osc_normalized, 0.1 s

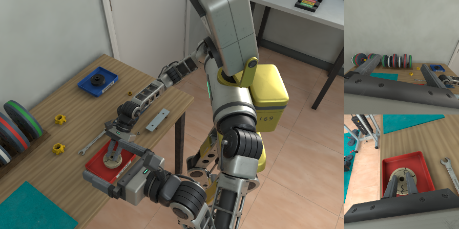R 482 23 49, 42 59 -69, 81 -58 0, 23. L 393 307 500, 84 -53 -7, -53 -81 -24, 110. Base. Camera 257 646 1069, -2 -63 -77, -100 4 0

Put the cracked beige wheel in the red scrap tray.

[0.002, -0.002, -0.001, 0.000, 0.000, 0.000, 0.19, 0.000, 0.000, 0.000, 0.000, 0.000, 0.000, -1.00, 0.000, 0.000, 0.000]
